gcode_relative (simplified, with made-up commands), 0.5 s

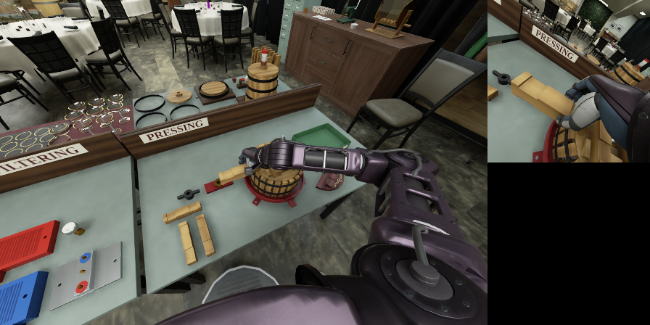R 459 -112 977, 4 20 -98, 98 16 8, 26, tips 13 17 104, 20 56 105, 5 56 105, -9 35 48, -18 34 44. Base. Head -14 52. Camera 124 -21 1447, 60 -15 -78, -25 -97 0

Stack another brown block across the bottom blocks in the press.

G91 G1 X-6.7 Y-109.1 Z40.4 A1.9 B-2.4 C-0.1 S11.6
